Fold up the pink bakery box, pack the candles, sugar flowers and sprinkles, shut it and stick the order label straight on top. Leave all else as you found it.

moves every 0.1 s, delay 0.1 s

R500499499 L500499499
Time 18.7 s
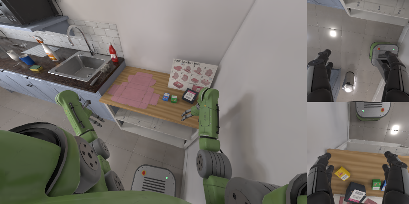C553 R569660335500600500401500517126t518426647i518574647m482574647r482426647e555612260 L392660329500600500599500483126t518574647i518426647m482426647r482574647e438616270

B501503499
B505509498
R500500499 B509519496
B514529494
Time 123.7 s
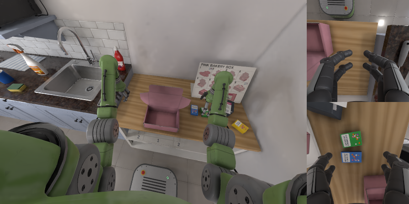C553 R591652355500600500479500402125t519430647i518570647m482571647r482430647e566608283 L446631358499600500401499517026t518521647i518479647m482479647r482521647e449597285

hold
hold
hold
hold
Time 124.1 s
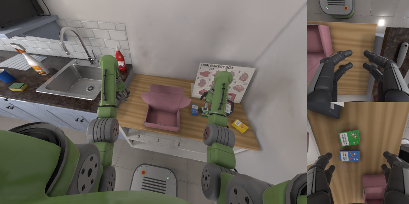C553 R592651356500600500479500402125t519430647i518570647m482571647r482430647e568608286 L447632360500600500401500517026t518521647i518479647m482479647r482521647e451597288

hold
hold
hold
R488504517
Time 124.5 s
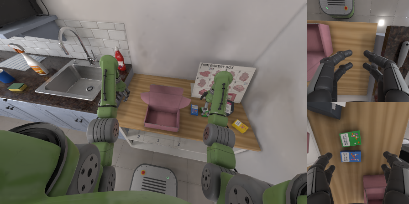C553 R592651356500600500479500402125t519430647i518570647m482571647r482430647e568608285 L446631359500600500401500517026t518521647i518479647m482479647r482521647e450597287

R479509534
R480508533
R486505521
R493501509
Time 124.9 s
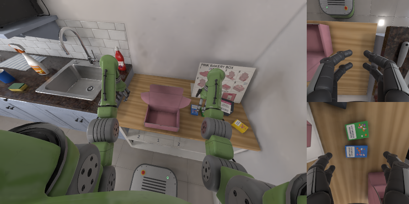C553 R585654367500600499479499402125t519430647i518570647m482571647r482430647e566605294 L446632359500600500401500517026t518521647i518479647m482479647r482521647e451597287

hold
hold
hold
hold
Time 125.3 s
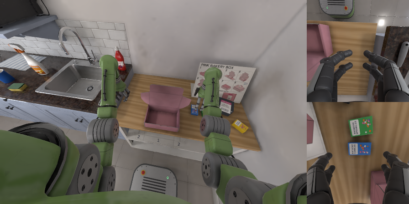C553 R584654369500600500479500402125t519430647i518570647m482571647r482430647e566605295 L446631359500600500401500517026t518521647i518479647m482479647r482521647e451597287

hold
R500500499
R501500499
hold
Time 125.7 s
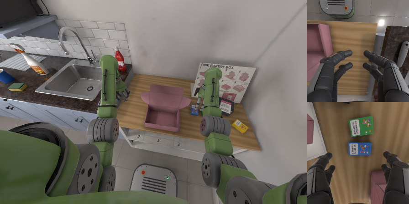C553 R584655369500600500479500402125t519430647i518570647m482571647r482430647e566605294 L446632359500600500401500517026t518521647i518479647m482479647r482521647e451597287

hold
hold
R500522496500501500500t500503500i500497500m500498500r500503500
R501544493t500508500i500492500m500492500r500508500
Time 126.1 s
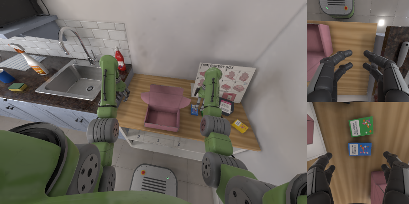C553 R585655369500600500479500402125t519430647i518570647m482571647r482430647e566607294 L446632359500600500401500517026t518521647i518479647m482479647r482521647e451597287

R501550493500501500500t500512500i500488500m500489500r500512500
R501539496t500510500i500489500m500489500r500512500
R500530497t500507500i500489500m500490500r500511500
R500524498t500505500i500495500m500489500r500505500
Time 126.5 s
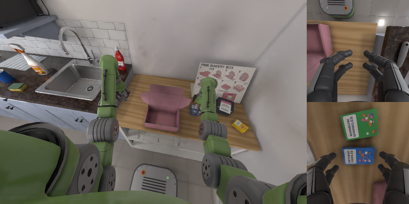C553 R585674367500600500478500403100t519442647i518558647m482559647r482443647e565614292 L446632359500600500401500517026t518521647i518479647m482479647r482521647e450597287

R500514499t500504500i500496500m500496500r500505500
Rt500506500i500501500m500501500r500499500
Rt500497500i500495500m500496500r500505500
Rt500500501i500489501m500489501r500510501
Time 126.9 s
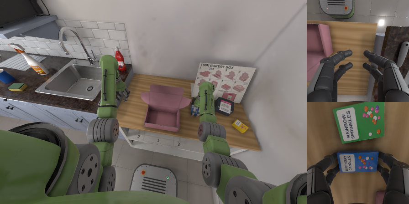C553 R585679367500600500478500403093t519446647i518555647m482555647r482446647e566615292 L446632359500600500401500517026t518521647i518479647m482479647r482521647e451597287

Rt500504501i500483500m500482500r500516500
Rm500485501
Ri500487500m500487500
Rm500488500
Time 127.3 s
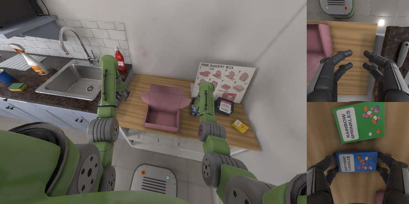C553 R585679367500600500478500403090t519445647i518551647m482551647r482446646e565615292 L446632359500600500401500517026t518521647i518479647m482479647r482521647e451597287

hold
Rr500517500
hold
Rr500516500
R499499498
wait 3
R500476499500501500500
R500452498
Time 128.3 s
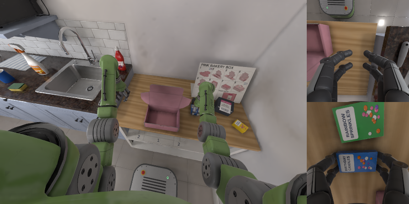C553 R585679366500600500478500403090t519445647i518551647m482551647r482446646e565615292 L446632359500600500401500517026t518521647i518479647m482479647r482521647e450597287

R501443495
R501448488
R502462474
R501474460
